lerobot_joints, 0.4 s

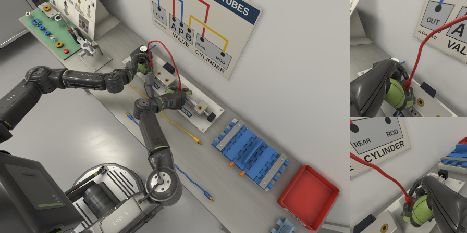R joints 91 13 -106 79 -155 73 -17, 693 -27 62, 72 39 -57, 53 -85 8, 12, tips 19 29 106, 18 66 108, 6 45 65, -10 42 58, -22 41 52. L joints 70 32 -75 89 9 -71 140, 696 148 65, 73 -39 -57, -53 -84 -9, 11, tips 18 -28 106, 18 -65 108, 6 -44 65, -10 -42 57, -22 -41 52. Torso joints 324. Base. Camera 362 -299 789, 28 25 -93, 69 -73 1
{"right_j1.pos": 91.2, "right_j2.pos": 12.7, "right_j3.pos": -106.4, "right_j4.pos": 79.2, "right_j5.pos": -154.7, "right_j6.pos": 73.1, "right_j7.pos": -16.5, "right_grip.pos": 12, "right_thumb_x.pos": 19.5, "right_thumb_y.pos": 28.7, "right_thumb_z.pos": 106.1, "right_index_x.pos": 18.1, "right_index_y.pos": 65.6, "right_index_z.pos": 108.2, "right_middle_x.pos": 6.4, "right_middle_y.pos": 44.8, "right_middle_z.pos": 64.8, "right_ring_x.pos": -10.5, "right_ring_y.pos": 41.8, "right_ring_z.pos": 57.7, "right_little_x.pos": -22.1, "right_little_y.pos": 40.7, "right_little_z.pos": 52.3, "left_j1.pos": 70.2, "left_j2.pos": 31.7, "left_j3.pos": -75.1, "left_j4.pos": 89.2, "left_j5.pos": 9.3, "left_j6.pos": -70.7, "left_j7.pos": 140.0, "left_grip.pos": 12, "left_thumb_x.pos": 17.6, "left_thumb_y.pos": -27.9, "left_thumb_z.pos": 105.8, "left_index_x.pos": 18.3, "left_index_y.pos": -64.9, "left_index_z.pos": 108.0, "left_middle_x.pos": 6.4, "left_middle_y.pos": -43.9, "left_middle_z.pos": 65.4, "left_ring_x.pos": -9.9, "left_ring_y.pos": -42.2, "left_ring_z.pos": 57.2, "left_little_x.pos": -21.6, "left_little_y.pos": -41.1, "left_little_z.pos": 51.7, "t1.pos": 324.2, "forward.pos": 0.0, "left.pos": 0.0, "turn_left.pos": 0.0}

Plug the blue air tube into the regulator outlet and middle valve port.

{"right_j1.pos": 93.9, "right_j2.pos": 17.5, "right_j3.pos": -106.6, "right_j4.pos": 89.6, "right_j5.pos": -153.1, "right_j6.pos": 77.6, "right_j7.pos": -17.4, "right_grip.pos": 17, "right_thumb_x.pos": 17.0, "right_thumb_y.pos": 25.7, "right_thumb_z.pos": 106.2, "right_index_x.pos": 17.2, "right_index_y.pos": 68.4, "right_index_z.pos": 107.9, "right_middle_x.pos": 6.4, "right_middle_y.pos": 43.6, "right_middle_z.pos": 73.2, "right_ring_x.pos": -10.1, "right_ring_y.pos": 41.2, "right_ring_z.pos": 64.1, "right_little_x.pos": -21.1, "right_little_y.pos": 39.4, "right_little_z.pos": 56.6, "left_j1.pos": 70.9, "left_j2.pos": 37.6, "left_j3.pos": -75.6, "left_j4.pos": 99.5, "left_j5.pos": 11.9, "left_j6.pos": -75.4, "left_j7.pos": 138.4, "left_grip.pos": 17, "left_thumb_x.pos": 17.5, "left_thumb_y.pos": -24.4, "left_thumb_z.pos": 105.9, "left_index_x.pos": 17.3, "left_index_y.pos": -68.1, "left_index_z.pos": 108.0, "left_middle_x.pos": 6.4, "left_middle_y.pos": -43.7, "left_middle_z.pos": 73.5, "left_ring_x.pos": -9.8, "left_ring_y.pos": -41.1, "left_ring_z.pos": 62.7, "left_little_x.pos": -21.2, "left_little_y.pos": -39.9, "left_little_z.pos": 56.8, "t1.pos": 325.5, "forward.pos": 0.0, "left.pos": -0.1, "turn_left.pos": 0.0}
